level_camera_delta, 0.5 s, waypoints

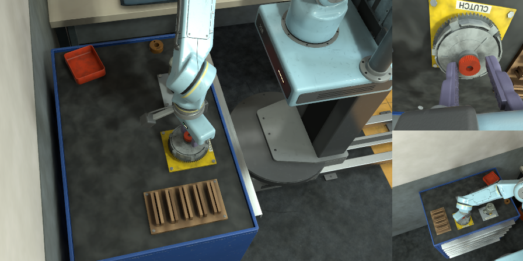R 39 869 530, 0 100 -2, 56 -1 -83, 33. Camera 935, 6 85 52, 100 -7 0

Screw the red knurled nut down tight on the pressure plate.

R500501499500493500500
